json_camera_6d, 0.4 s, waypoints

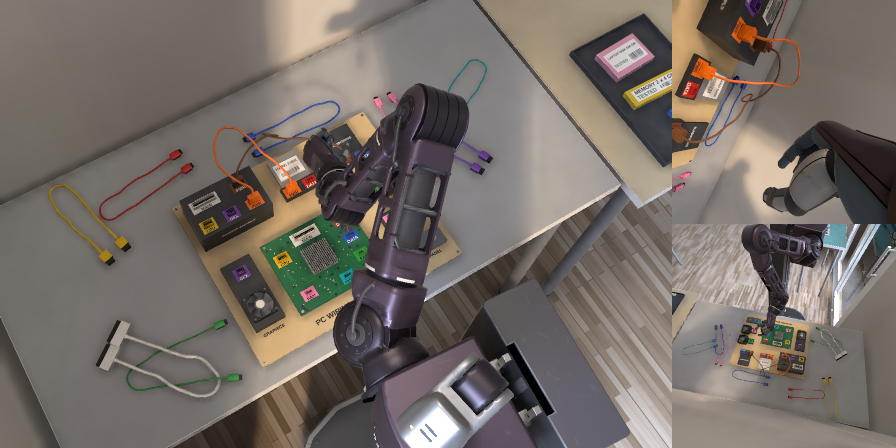R -1 -151 1523, 42 -54 73, -90 -35 26, 14, tips 13 20 105, 13 58 106, 6 36 62, -8 34 55, -18 33 50. Base. Camera 1583, 3 -40 -92
{"arm": {"position": [-0.001, -0.151, 1.523], "rotation": [-0.112, 0.766, 0.633, -0.901, -0.348, 0.261], "gripper": 0.014, "thumb": [0.013, 0.020, 0.105], "index": [0.013, 0.058, 0.106], "middle": [0.006, 0.036, 0.062], "ring": [-0.008, 0.034, 0.055], "little": [-0.018, 0.033, 0.050]}, "base": [0.000, 0.000, 0.000]}

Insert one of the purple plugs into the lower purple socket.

{"arm": {"position": [0.099, -0.177, 1.538], "rotation": [-0.365, 0.591, 0.719, -0.642, -0.719, 0.265], "gripper": 0.015, "thumb": [0.013, 0.020, 0.105], "index": [0.013, 0.059, 0.106], "middle": [0.006, 0.036, 0.062], "ring": [-0.008, 0.034, 0.054], "little": [-0.018, 0.033, 0.050]}, "base": [0.000, 0.000, 0.000]}
